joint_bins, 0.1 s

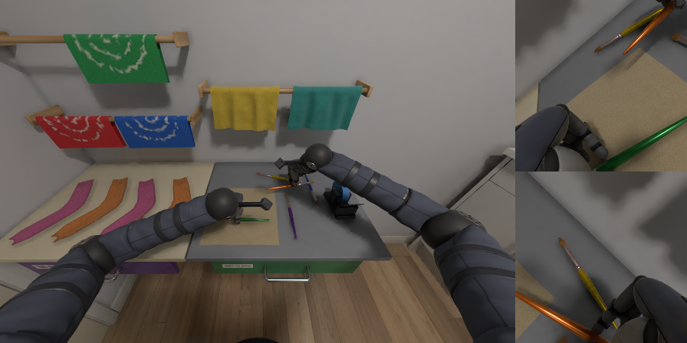R joints 68 35 -66 94 -134 75 -135, 630 -136 856, 0 0 -100, 99 15 0, 2, tips 16 33 125, 16 55 126, 6 45 63, -10 44 56, -22 42 51. L joints 53 28 -65 118 27 -99 70, 498 67 818, 0 0 -100, -100 -1 0, 7, tips 15 -31 124, 15 -63 126, 7 -44 73, -10 -41 65, -21 -39 59. Torso joints 593. Base. Head 0 39. Camera 136 0 1316, 78 0 -63, 0 -100 0

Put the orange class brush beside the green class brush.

128 128 128 128 128 128 128 0 128 128 128 128 128 128 128 128 128 128 128 128 128 128 128 129 128 129 128 129 127 128 20 128 128 128 128 128 128 128 128 128 128 129 128 128 128 128 128 128 128 128 128 128
